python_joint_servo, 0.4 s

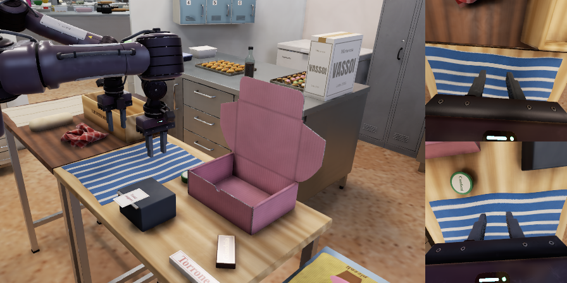R joints 93 40 -105 90 -77 2 66, 516 -205 107, 0 0 -100, -96 27 0, 37. L joints 102 2 -127 62 -61 27 48, 584 44 108, 0 0 -100, 96 -26 0, 38. Torso joints 807. Base. Camera -240 -893 603, 77 49 -41, 55 -84 3
right.servo_j([1.631, 0.691, -1.840, 1.573, -1.337, 0.042, 1.152])
right.gripper.move(0.037)
left.servo_j([1.781, 0.031, -2.225, 1.090, -1.070, 0.476, 0.844])
left.gripper.move(0.038)
torso.move(0.807)
base.move(0.000, 0.000, 0.000)

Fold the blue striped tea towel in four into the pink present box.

right.servo_j([1.550, 0.646, -1.962, 1.496, -1.165, 0.009, 1.110])
left.servo_j([1.604, 0.004, -2.198, 0.990, -1.036, 0.352, 0.821])
torso.move(0.806)
